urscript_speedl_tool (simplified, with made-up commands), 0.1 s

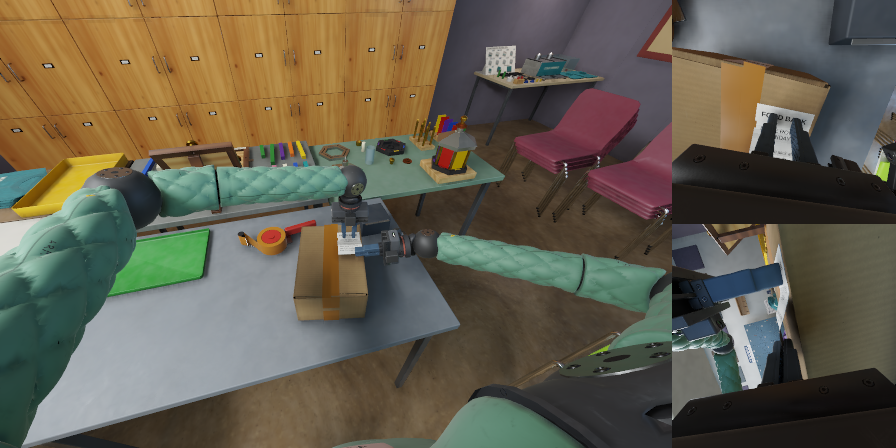R 69 596 512, -99 14 -2, 14 99 0, 2. L 41 603 595, 0 100 0, 100 0 2, 20. Base. Camera 750, 0 68 73, 100 0 0

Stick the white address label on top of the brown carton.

right: speedl(in_tool([-0.002, -0.011, -0.008, 0.00, 0.00, 0.00]), a=5)
right: rq_move(218)
left: speedl(in_tool([0.000, 0.000, 0.000, 0.00, 0.00, 0.00]), a=5)
left: rq_move(209)
set_base([0.000, 0.000, 0.00])
